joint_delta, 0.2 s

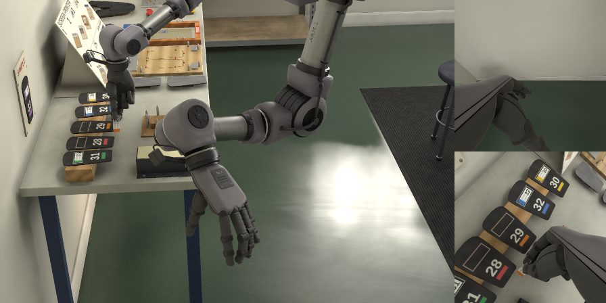R joints -30 40 102 41 -66 128, 264 -450 95, 35 57 -75, -39 -63 -67, 0, tips 15 41 125, 21 54 125, 5 52 125, -12 41 60, -27 39 54. L joints 10 -2 94 -43 -98 96, 463 377 257, 19 7 -98, 18 -98 -4, 96, tips 15 12 123, 26 -105 124, 5 -106 125, -16 -106 122, -40 -102 103. Torso joints 666. Base. Camera 980 1209 1040, -47 -71 -52, -83 56 -1

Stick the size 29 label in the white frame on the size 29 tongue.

R586498420480446466500t501505499i500498499m500499500r500500500l500500500 B500500500
